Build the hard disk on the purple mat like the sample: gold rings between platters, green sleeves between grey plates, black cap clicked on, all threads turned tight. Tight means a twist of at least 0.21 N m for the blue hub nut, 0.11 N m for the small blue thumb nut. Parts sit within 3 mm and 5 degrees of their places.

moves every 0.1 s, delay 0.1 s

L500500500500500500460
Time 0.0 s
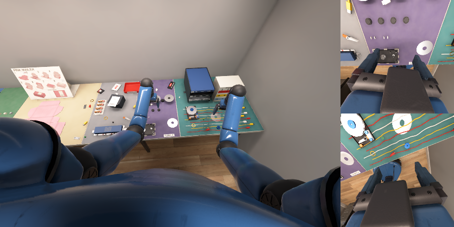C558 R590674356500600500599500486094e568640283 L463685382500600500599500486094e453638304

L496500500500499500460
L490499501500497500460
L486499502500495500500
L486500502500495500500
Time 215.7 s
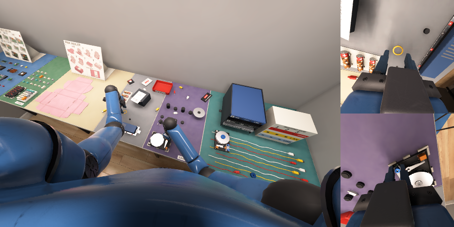C558 R499700321500600500450500413019e543651255 L402699382500600500481500402046e428633307

R500500500500444500500
R500499500500444500500
R500499500500444500500
R500500500500444500500
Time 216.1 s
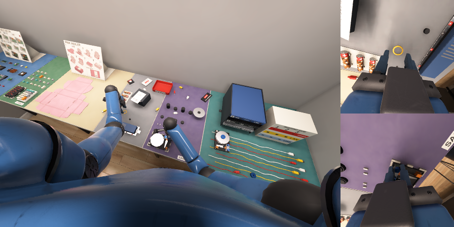C558 R499700321500600500532500405019e543651255 L402699382500600500481500402046e428633307

R500500499500444500500
R500500499500444500500
R501500500500444500500
R501500500500444500500
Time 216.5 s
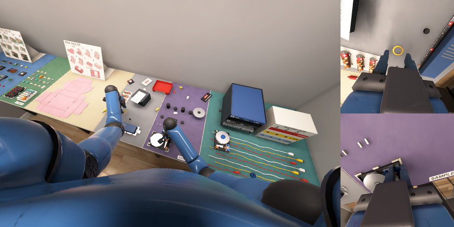C558 R499700321500600500596500471019e543651255 L402699382500600500481500402046e428633307

R500499500500445500500
R500499500500444500500
R500500500500444500500
R500500500500444500500
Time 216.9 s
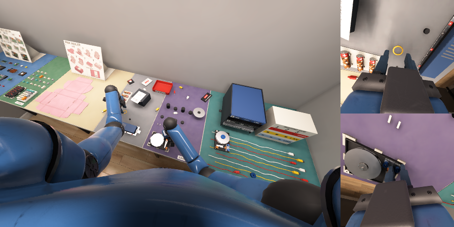C558 R499700321500600500585500552019e543651255 L402699382500600500481500402046e428633307

R500500500500444500500
R500500500500444499500
R500500500500445499500
R500499499500444500500
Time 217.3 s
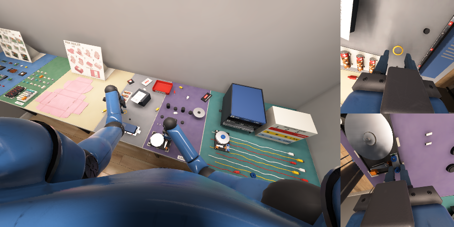C558 R499700321501600500528500596019e543651255 L402699382500600500481500402046e428633307

R500499499500444500500
R500500500500444500500
R500500500500444500500
R500500500500444500500
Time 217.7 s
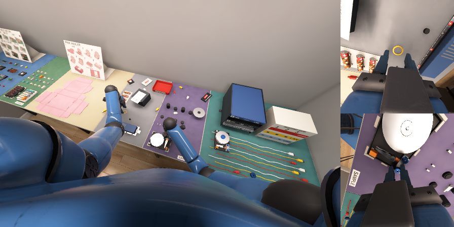C558 R499700321500600500447500585019e543651255 L402699382500600500481500402046e428633307

R500500500500444500500
R500500500500444500500
R500499500500448500489
R500499500500468500500
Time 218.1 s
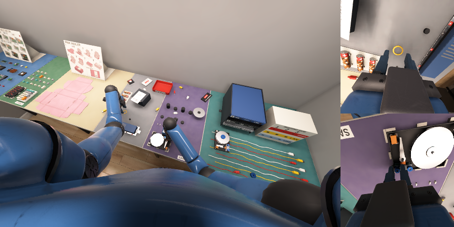C558 R499700321500600500401500517019e543651255 L402699382500600500481500402046e428633307

R500500500500489500500
R500500499500498500500
hold
hold
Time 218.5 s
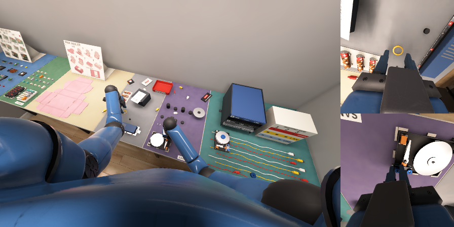C558 R499700321500600500400500498014e543651254 L402699382500600500481500402046e428633307

R500500499500504500500
R500500499500524500500
R500500499500545500500
R500500499500554500500
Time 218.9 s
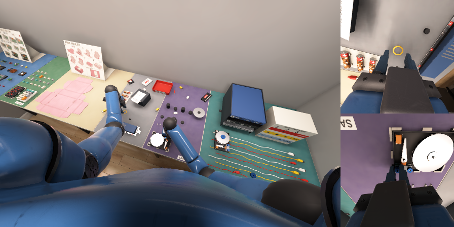C558 R499700321500600501402500522014e543651255 L402699382500600500481500402046e428633307

R500499499500556500500
R500499499500556500500
R500499499500556500500
R500499499500556500500
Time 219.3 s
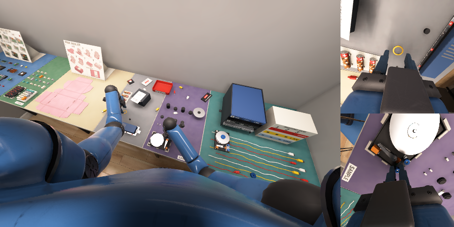C558 R499700321501600500452500587014e543651254 L402699382500600500481500402046e428633307

R500499499500556500500
R500499499500556500500
R500499499500556500500
R500499499500556500500
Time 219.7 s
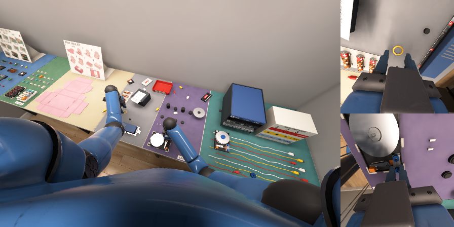C558 R499700321501600500533500594014e543651255 L402699382500600500481500402046e428633307

R500499499500556500500
R500499499500556500500
R500499499500556500500
R500499499500556500500
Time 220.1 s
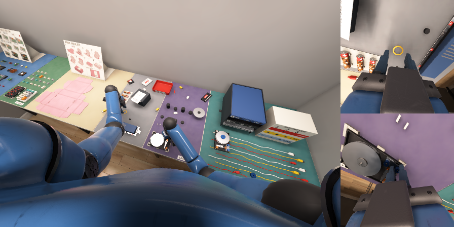C558 R499700321500600500593500538014e543651255 L402699382500600500481500402046e428633307

R500499499500556500500
R500499499500556500500
R500499499500556500500
R500499499500556500500
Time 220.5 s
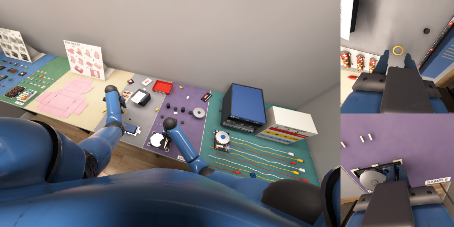C558 R499700321500600500590500455014e543651255 L402699382500600500481500402046e428633307

R500499499500555500500
R500499499500555500500
R500499499500556500500
R500499499500556500500
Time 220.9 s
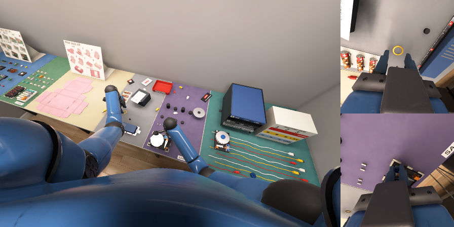C558 R499700321499600500527500404014e543651254 L402699382500600500481500402046e428633307

R500499499500556500500
R500499499500556500500
R500499499500552500510
R500499499500533500505
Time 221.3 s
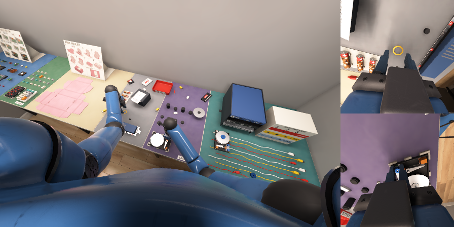C558 R499700321500600500439500421014e543651254 L402699382500600500481500402046e428633307

hold
hold
R500499500500496500500
R500500501500476500500
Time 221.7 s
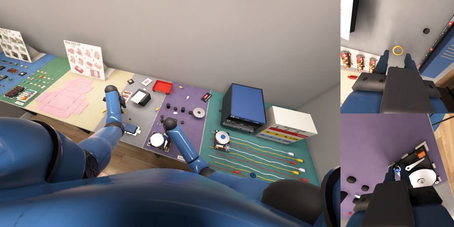C558 R499700321500600500432500426019e543651255 L402699382500600500481500402046e428633307

R500500501500455500500
R500500500500445500500
R500499499500444500500
R501499499500444500500
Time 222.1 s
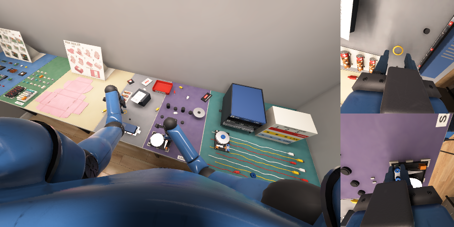C558 R499700321500600500491500400019e543651255 L402699382500600500481500402046e428633307

R501500500500443500500
R500500500500443500500
R500500500500443500500
R500500500500443500500
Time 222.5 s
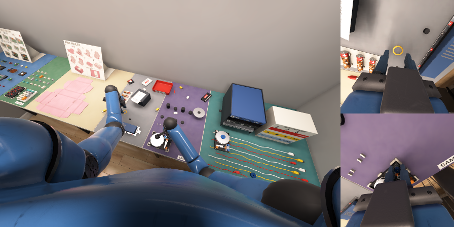C558 R499700321500600500569500428019e543651255 L402699382500600500481500402046e428633307

R500500500500444500500
R500499500500444500500
R500499500500443500500
R500500500500443500500
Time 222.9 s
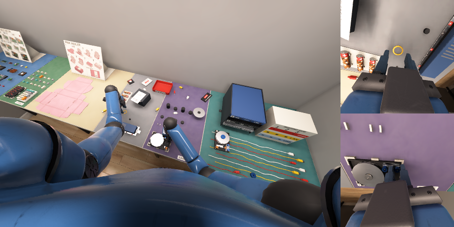C558 R499700321500600500599500516019e543651255 L402699382500600500481500402046e428633307

R500500499500443500500
R500500499500444500500
R500500500500444500500
R500500500500443500500
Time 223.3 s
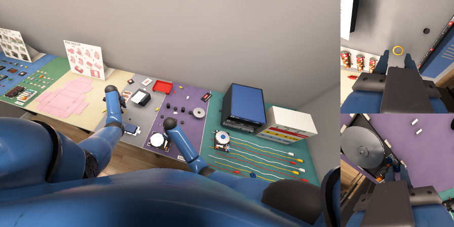C558 R499700321500600500562500578019e543651255 L402699382500600500481500402046e428633307

R500499500500443500500
R500499500500443500500
R500500500500443500500
R500500500500443500500
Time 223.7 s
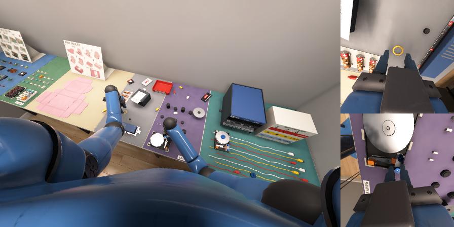C558 R499700321500600500470500595019e543651255 L402699382500600500481500402046e428633307

R500500500500448500489
R500499500501468500500
R500499500501488500500
R500500499500498500500
